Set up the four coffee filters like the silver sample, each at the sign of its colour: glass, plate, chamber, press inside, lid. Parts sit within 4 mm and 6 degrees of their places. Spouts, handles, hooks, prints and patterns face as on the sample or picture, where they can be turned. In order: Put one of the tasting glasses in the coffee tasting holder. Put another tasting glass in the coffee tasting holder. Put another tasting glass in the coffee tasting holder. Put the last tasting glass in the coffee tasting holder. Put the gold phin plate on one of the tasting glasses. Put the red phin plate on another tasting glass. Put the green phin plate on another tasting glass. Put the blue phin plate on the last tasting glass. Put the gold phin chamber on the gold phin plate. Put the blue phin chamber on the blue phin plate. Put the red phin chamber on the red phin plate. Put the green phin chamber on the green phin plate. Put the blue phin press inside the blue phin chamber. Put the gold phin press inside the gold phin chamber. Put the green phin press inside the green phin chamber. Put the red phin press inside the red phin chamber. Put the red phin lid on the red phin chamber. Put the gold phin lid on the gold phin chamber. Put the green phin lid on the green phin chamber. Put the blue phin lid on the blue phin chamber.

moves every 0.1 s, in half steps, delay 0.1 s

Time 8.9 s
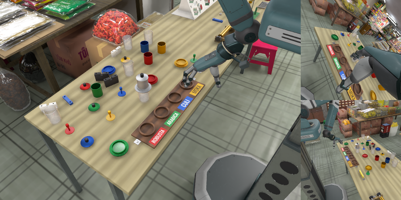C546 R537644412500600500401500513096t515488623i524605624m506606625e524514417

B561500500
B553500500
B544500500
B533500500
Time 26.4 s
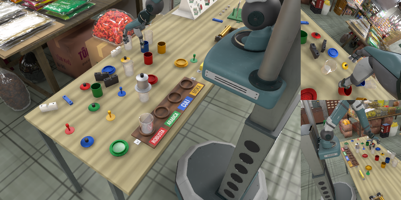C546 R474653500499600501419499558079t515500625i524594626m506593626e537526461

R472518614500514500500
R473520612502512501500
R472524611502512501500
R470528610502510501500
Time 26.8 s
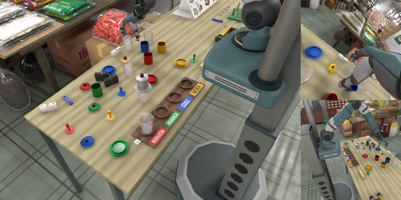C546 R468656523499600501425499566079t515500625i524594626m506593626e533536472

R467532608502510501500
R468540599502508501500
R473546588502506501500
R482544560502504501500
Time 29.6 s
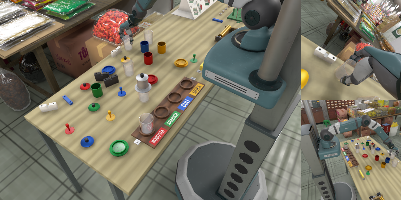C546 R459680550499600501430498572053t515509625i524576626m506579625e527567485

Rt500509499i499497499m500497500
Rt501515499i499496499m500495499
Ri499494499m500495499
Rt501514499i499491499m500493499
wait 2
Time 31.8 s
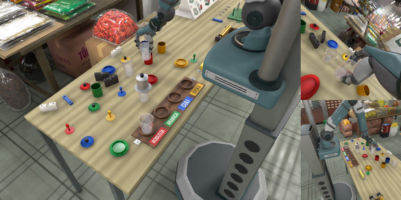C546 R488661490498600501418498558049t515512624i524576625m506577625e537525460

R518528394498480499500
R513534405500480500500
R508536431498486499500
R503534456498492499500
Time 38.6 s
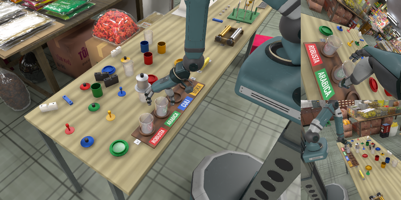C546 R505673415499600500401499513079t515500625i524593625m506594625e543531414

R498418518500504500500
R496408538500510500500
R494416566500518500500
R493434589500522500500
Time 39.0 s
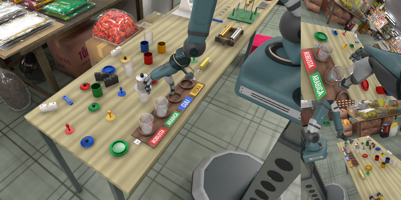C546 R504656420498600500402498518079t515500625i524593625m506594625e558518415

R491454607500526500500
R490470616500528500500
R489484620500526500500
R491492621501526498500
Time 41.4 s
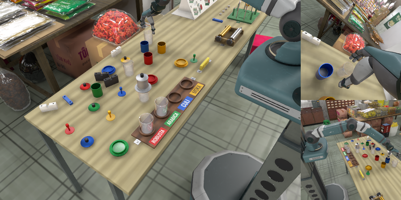C546 R491667558499600501441499581079t515500625i524593625m506594625e558576474

R498516525
hold
hold
hold
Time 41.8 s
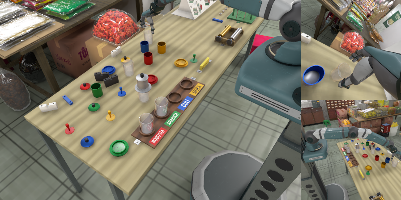C546 R490670562499600501441499581079t515500625i524593625m506594625e558583475

R500516500500500500500t500503499i500493500m500495500
R499532497
R499544497t500503499i500493500m500495500
R498540499t500506500i500493500m500495500
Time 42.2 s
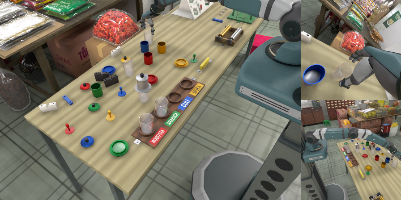C546 R490674562499600501441499581071t515503624i524587625m506589625e558587475

R500532500t500507500i500494500m500495500
R500520500i500494500m500495500
Rt500506500i500495500m500495500
Rt500506500i500495500m500495500
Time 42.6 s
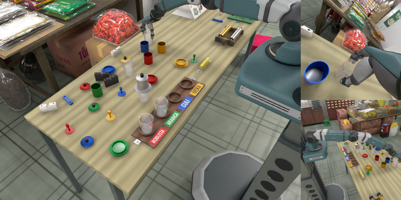C546 R490680562499600501441499581058t515509624i524580625m506584625e558592474

Ri500500501m500495500
Rt500500501i500501500m500495500
Ri499500500m501500500
Rt500506500i499497500m500498500
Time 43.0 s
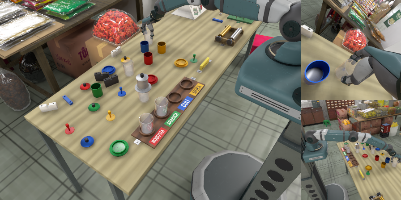C546 R490680562499600501441499581053t515511625i524579625m506579625e558592474

Rt501512499i499494500m500497499
Rt501515498i500493499m499494499
Rt501513498
Rt501514498i500492499m500492499
R500496500
R501472498
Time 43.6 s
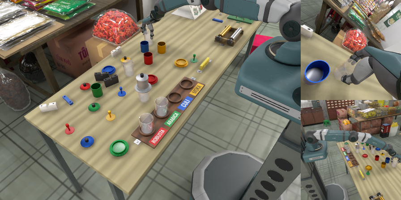C546 R490680562499600501441499581049t515514624i524578625m506579625e558592474

R502444494m500493498
R503416478500498500500
R507406454
R510416427500494500500
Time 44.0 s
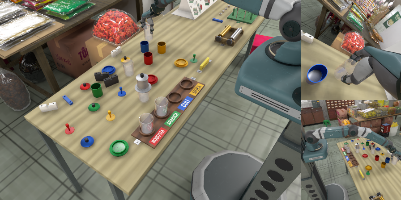C546 R491666558499600502441498580049t515514624i524577625m507579625e558572473

R513436405500492500500
R513462391498492499500
R513480384498490499500
R514496382498490499500
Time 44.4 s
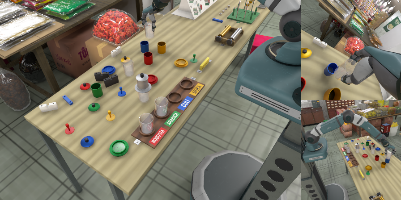C546 R494656537498600502436497577049t515514624i524577625m507579625e559548464

R513504379498488499500
R513514379498488499500
R512518381498488499500
R511524382498486499500
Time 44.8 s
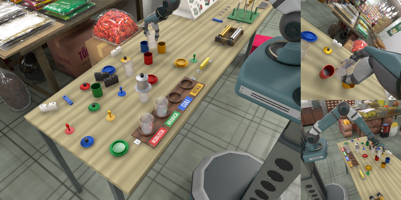C546 R497658513498600502430497571049t515514624i524577625m507579625e559537455

R510528384498486499500
R512532385498484499500
R512532385498484499500
R511534390498484499500
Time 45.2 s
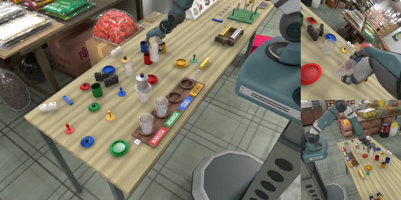C546 R500664490499600502423498563049t515514624i524577625m507579625e556533448

R510534398498484499500
R508528419500488500500
R504520443500492500500
R501510469498496499500
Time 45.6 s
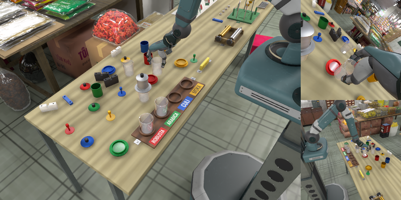C546 R502670473498600502417498556049t515514624i524577625m507579625e552534443

hold
hold
hold
hold
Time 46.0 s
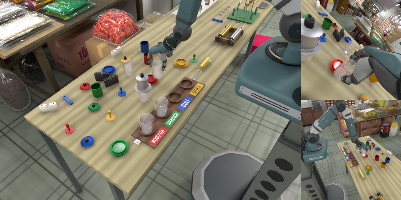C546 R502671472499600501417499556049t515514624i524577625m507579625e551534443

B499500500
B491500500
B475500500
B459500501
B450500501
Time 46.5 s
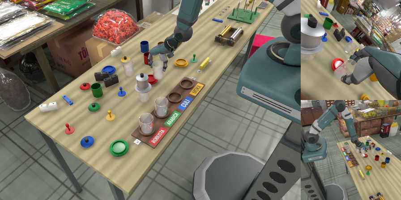C546 R506671468499600500417499556049t515514624i524577625m507579625e558534437

B450500501
B458500501
B472500501
R499502502500500500500
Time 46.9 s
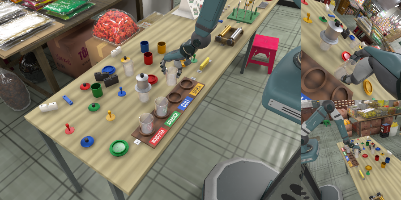C546 R520670454499600501417499555049t515514624i524577625m507579625e571534425

R498502503
hold
hold
hold
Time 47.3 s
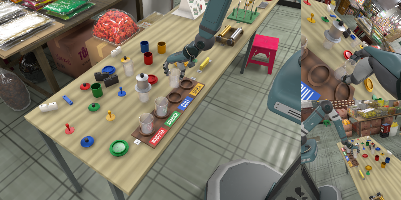C546 R521671454499600501417499555049t515514624i524577625m507579625e571534425

hold
hold
hold
hold
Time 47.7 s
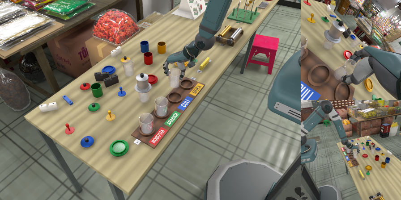C546 R521671454499600501417499555049t515514624i524577625m507579625e571534425

R500496478500496500500
R499494454500492500500
R499494432500486500500
R500500428500486500500
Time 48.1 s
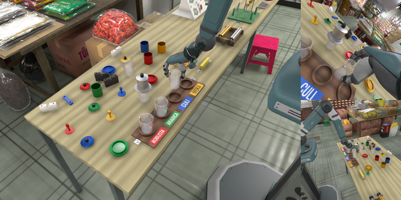C546 R521670449499600501415499553049t515514624i524577625m507579625e570533423

R500510442500488500500
R498516463500492500500
R499512483
hold
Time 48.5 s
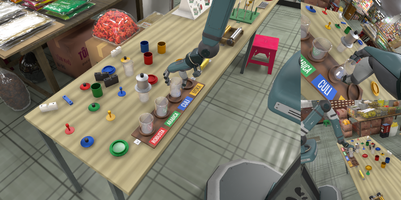C546 R521672438499600501411499545049t515514624i524577625m507579625e567534418

hold
hold
R498506499
R497512498
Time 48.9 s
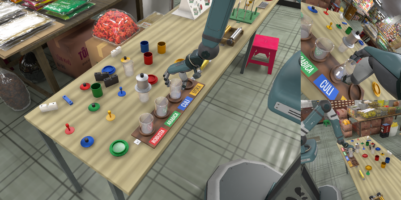C546 R521672437499600501411499545049t515514624i524577625m507579625e567534418

R498520499
R500522500500500500500
R500518500
R500512500
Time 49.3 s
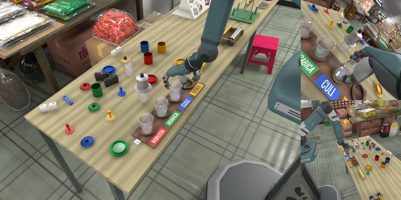C546 R521677437499600500411499545049t515514624i524577625m507579625e565538419

R500506500
hold
hold
hold
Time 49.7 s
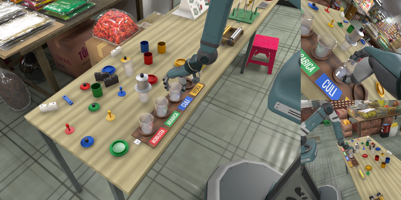C546 R521678437499600501411499545050t515513625i524577626m507579625e564539420

R500500500t500507500i499496500m500497500
R500502500t500501500i500499500m500499500
Rt500498500i500502500m500502500
R500500500t500496500i500505500m500504500
R500496500t500491500i500512500m500511500
R500490500t500487500i500515500m500513500
R500480500t500491500i500511500
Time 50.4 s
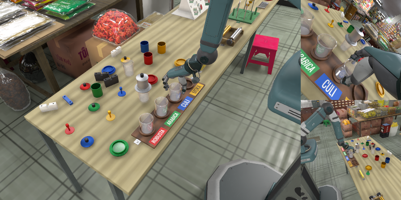C546 R521677437499600501411499545070t515504625i524589626m507589626e564538419

R500470500t500496500i500505500
R494456506
R484448516500502500500
R460452538500504500500
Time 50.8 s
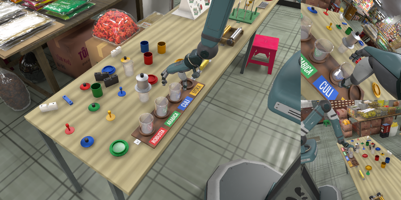C546 R519669438499600501411499545079t515500625i524594626m507593625e569532418

R437462559500504500500
R420474574500506500500
R415486578500506500500
R413494579500506500500
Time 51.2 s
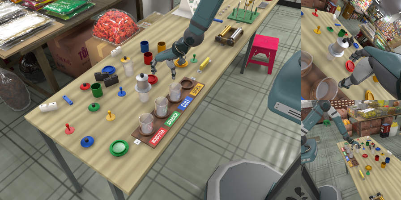C546 R504663452499600500413499549079t515500625i524594626m507593625e569533420

R413498579502504501500
R413504579502504501500
R415508580502504501500
R415510580502504501500
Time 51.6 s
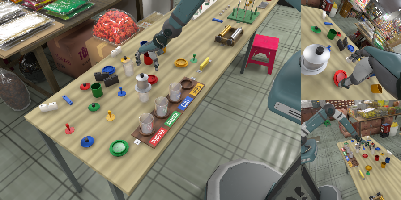C546 R486664468500600500414499551079t515500625i524594626m507593625e563545426

R416514579501504503500
R418518575501504503500
R425522570
R443522553502502501500
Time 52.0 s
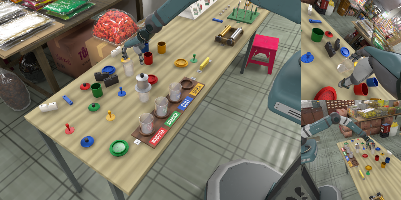C546 R470667483499600500416499554079t515500625i524594626m507593625e558564432

R465522534
R484514516
hold
hold
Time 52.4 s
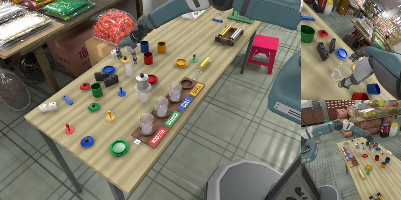C546 R465670488499600501416499554079t515500625i524594626m507593625e556574433

hold
R498516499t500504500i500497500m500495500
R498532499
R500542500i500497500m500495500
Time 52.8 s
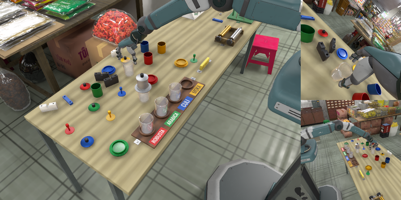C546 R465673488499600501416499554073t515502625i524592626m507590625e556577434

R500542500t500503500i500497500m500495500
R500532500t500503500i500497500m500495500
R500520500t500503500i500496500m500495500
R500508500t500503500i500497500m500495500
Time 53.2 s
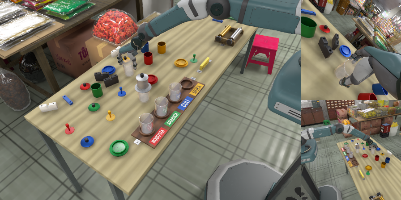C546 R465680488499600501416499554065t515506625i524588626m507584625e556583434

Rt500503500i500496500m500495500
Rt500503500i500496500m500495500
Rt500504500i500496500m500495500
Ri500496500m500499500
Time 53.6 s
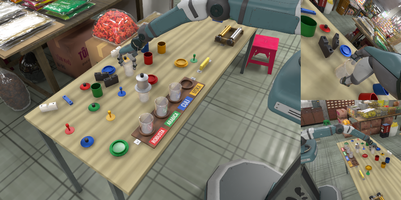C546 R465680488499600501416499554057t515509625i524583626m507579626e556583434

Rt500504500i500495500m500501500
Rt500499500i500495500
Ri500495500
Ri500495500
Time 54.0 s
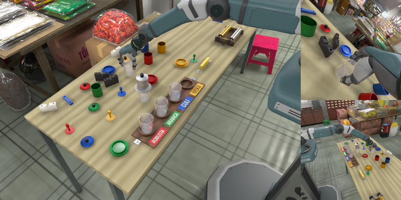C546 R465680488499600501416499554054t515510625i524578626m507580626e556583434

Rt500502500i500498500m500499500
Rt500508499i499497499m500496499
Rt501514499i499495499m500494499
Rt501514499i499494499m500494499
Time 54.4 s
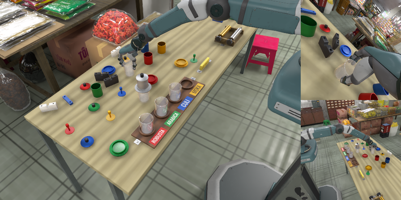C546 R465680488499600501416499554050t515512624i524577625m507578625e556583434

Rt501514499i499491499m500493499
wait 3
R509476497
R523454491
R554442481502502501500
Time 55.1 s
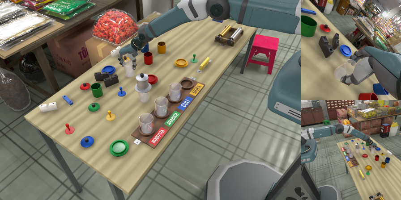C546 R466678487499600501416498554050t515512625i524576626m507577625e556576434

R585454466500504500500
R604466459
R610478458498504499500
R613488457498506499500
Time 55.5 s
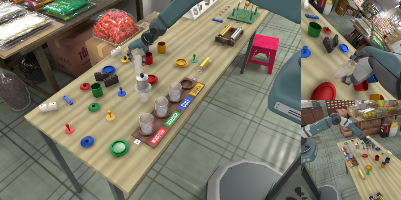C546 R483669481498600502417497556050t515512625i524576626m507577625e563552432

R613494457498506499500
R613498457498506499500
R613500457499506497500
R613504457499506497500
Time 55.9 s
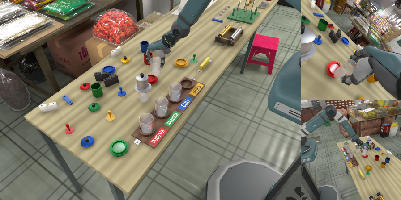C546 R506668472498600501420497559050t515512625i524576626m507577625e570539430

R613508457499506497500
R609512459498508499500
R599514463498508499500
R577518472498506499500
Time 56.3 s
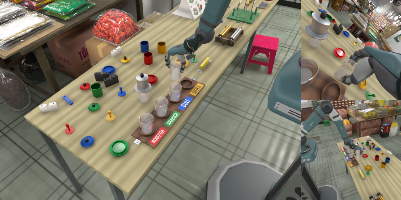C546 R528669463498600501423498563050t515512625i524576626m507577625e576533430

R550518483
R524512492
R508504498
R503500499500500500500
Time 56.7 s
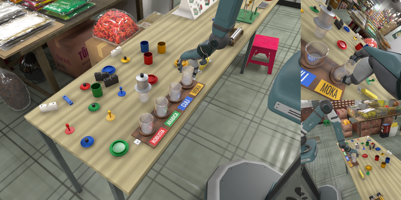C546 R537672460499600501424498565050t515512625i524576626m507577625e576534431

hold
hold
R498506503
R496512502
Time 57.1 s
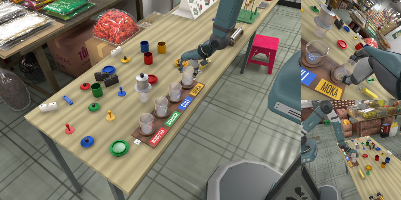C546 R537672460498600501424498565050t515512625i524576626m507577625e576534431

R497520501
R499522502
R500518500
R500512500
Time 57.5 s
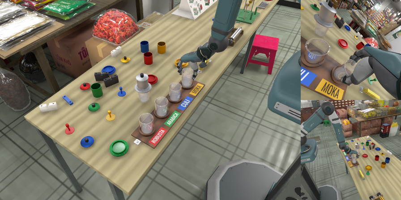C546 R537676460499600501424498565050t515512625i524576626m507577625e574538433

R500506500
hold
hold
Rt500514498i500493499
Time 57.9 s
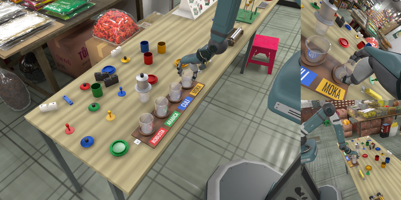C546 R537678460498600501424498565050t515512625i524576626m507577625e574539434

R500500500t500511499i500494499m499495499
Rt500504500i500498500m500498500
R500502500t500499500i499501500m500501500
Rt501497500i499503500m500503500
